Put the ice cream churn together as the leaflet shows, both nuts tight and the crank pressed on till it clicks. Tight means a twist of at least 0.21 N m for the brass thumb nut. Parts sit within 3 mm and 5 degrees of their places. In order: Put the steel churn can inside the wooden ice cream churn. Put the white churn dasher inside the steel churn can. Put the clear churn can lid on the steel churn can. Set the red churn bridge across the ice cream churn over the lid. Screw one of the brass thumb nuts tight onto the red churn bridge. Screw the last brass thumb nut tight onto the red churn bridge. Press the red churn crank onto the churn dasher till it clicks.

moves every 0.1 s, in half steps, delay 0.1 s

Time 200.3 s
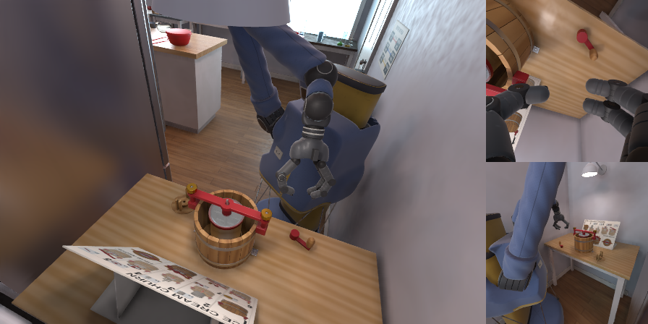C541 R557628364497591458599507509046t500465658i515534660m485533660e497521488

R525556513505468512500e503506476
R518558508506468510500e502508472
R512560505508468512500
R510560505509470510500
R507560502509470510500
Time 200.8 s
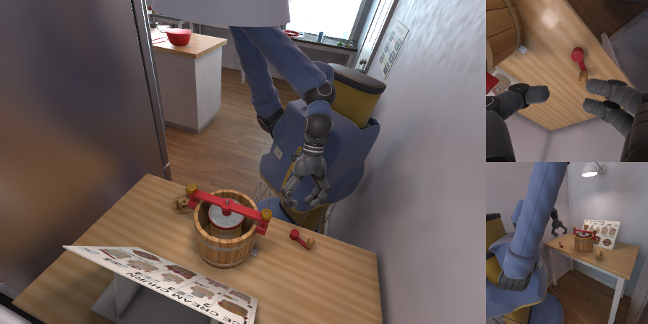C541 R562645367499593463591516539046t500465658i515534660m485533660e499523479

R506560500512470511500e505512455
R504556499515470508500e508512455
R503552497514472506500
R501546499512476505500
R503538500512480505500
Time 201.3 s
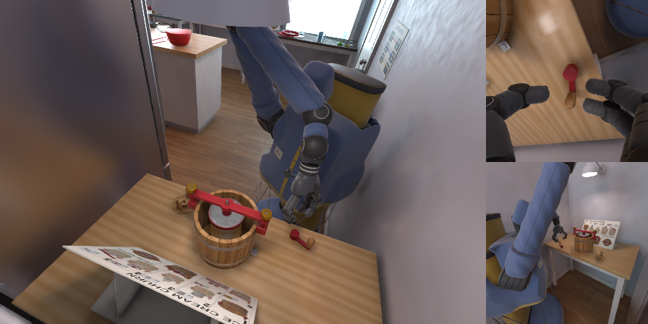C541 R562659367501596474576517563046t500465658i515534660m485533660e500526469

R501526499510484502500
R503514500
R501504501501498501500
hold
hold
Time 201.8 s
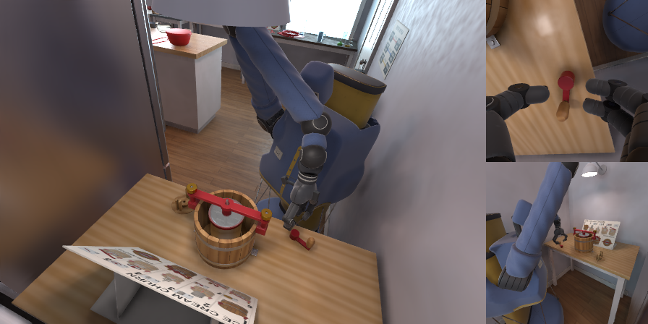C541 R562665367501598479570514570046t500465658i515534660m485533660e501528463

R505514490510500499500
R505528482521500497500e516520446
R506538476528502499500
R507540478527502500500
R505540488518500500500
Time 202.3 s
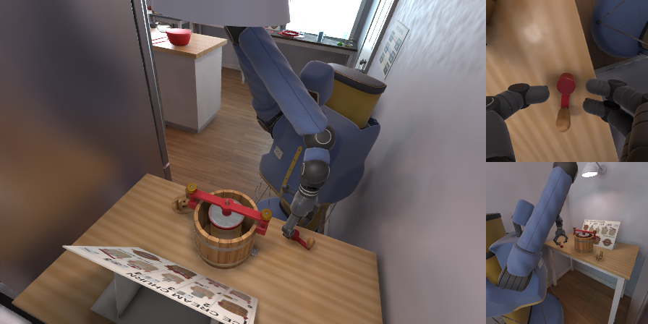C541 R563673363502600498570500571046t500465658i515534660m485533660e505533449

R502536496510500499500
R500530500
R501524501
R503514503
R501504501
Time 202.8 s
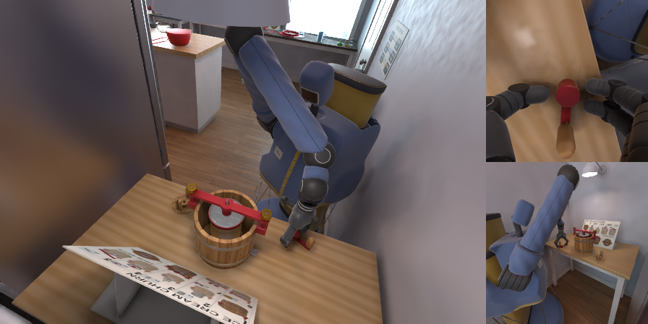C541 R563681363503600503570496571046t500465658i515534660m485533660e505538442

hold
hold
Rt500504500i500495500m500495500
hold
Rt500505500i500495500
Rt500505500i500495500m500495500
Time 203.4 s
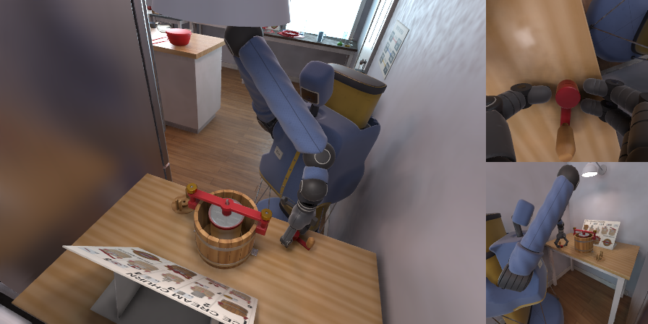C541 R563681363503600503570496571037t500469658i515529660m485529660e505538442

Ri500495500
Rt500503500i500495500m500496500
Rt500503500i500495500m500495500
Rt500503500i500495500
Rt500503500i500495500m500496500
